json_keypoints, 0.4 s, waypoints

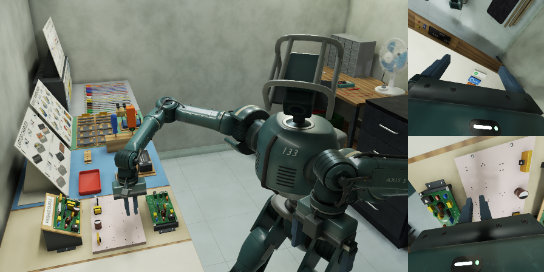R 488 -307 71, -1 1 -100, 96 -30 -1, 16. L 350 366 317, 0 0 -100, 0 100 0, 110. Base. Camera 869 710 865, -51 -75 -43, -83 56 0
{"right": {"points": [488.7, -308.1, 190.6, 471.0, -302.1, 70.7, 505.2, -312.7, 70.4]}, "left": {"points": [349.7, 366.1, 436.6, 349.7, 431.2, 316.7, 349.9, 301.2, 316.6]}, "base": [0.0, 0.0, 0.000]}

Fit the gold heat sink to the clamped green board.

{"right": {"points": [602.2, -301.9, 177.5, 585.3, -295.9, 57.5, 619.5, -306.5, 57.5]}, "left": {"points": [349.7, 366.2, 436.6, 349.7, 431.2, 316.6, 349.8, 301.2, 316.6]}, "base": [0.2, 0.1, 0.000]}
